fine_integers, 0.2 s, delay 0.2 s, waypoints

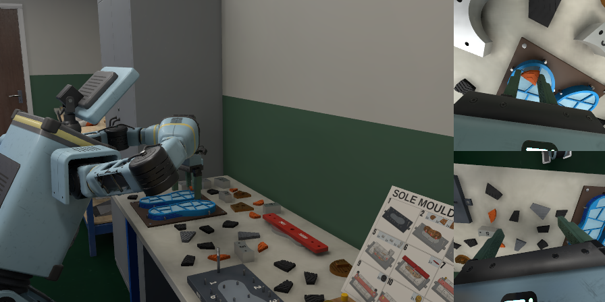R 335 -379 170, 0 0 -100, 0 100 0, 110. L 622 -21 52, 0 -1 -100, -2 -100 1, 34. Base. Camera -440 -1464 584, 64 74 -21, 75 -66 -1
33537,-37877,17019,-2,31403,-5,11000,62243,-2051,5209,31360,-346,9,3410,0,0,0

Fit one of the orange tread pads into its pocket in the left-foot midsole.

33536,-37871,17011,-4,31406,0,11000,62269,-2058,5206,31355,-207,78,2854,-83,-35,-4
